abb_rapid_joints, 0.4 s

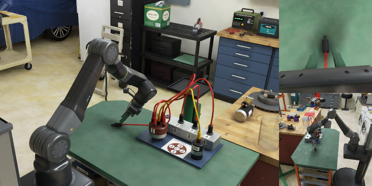R joints -2 53 69 32 78 50, 576 77 57, -28 51 -81, 87 49 0, 35. Torso joints 521. Base. Camera -503 -879 904, 71 56 -43, 63 -78 2
MoveAbsJ [-1.8,53.0,68.6,32.0,78.3,50.5], vmax, fine, tool0;
g_MoveTo 35.0;
Set_torso [520.7];
Set_base [0.0,0.0,0.0];

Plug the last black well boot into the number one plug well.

MoveAbsJ [-1.4,56.2,68.6,36.7,79.1,47.8], vmax, fine, tool0;
